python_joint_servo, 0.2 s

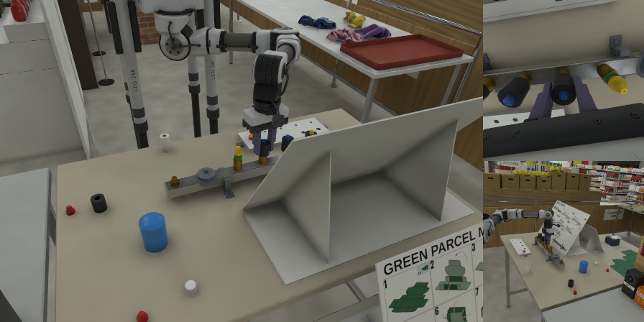R joints -63 92 82 103 86 98 134, 727 100 951, 0 0 -100, 10 -99 0, 32. Torso joints 623. Base. Camera 1413 -265 1482, -73 32 -60, 39 92 2
arm.servo_j([-1.100, 1.614, 1.424, 1.801, 1.495, 1.706, 2.332])
arm.gripper.move(0.032)
torso.move(0.623)
base.move(0.000, 0.000, 0.000)

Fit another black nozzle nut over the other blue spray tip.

arm.servo_j([-1.101, 1.603, 1.412, 1.809, 1.509, 1.714, 2.814])
arm.gripper.move(0.043)
torso.move(0.621)
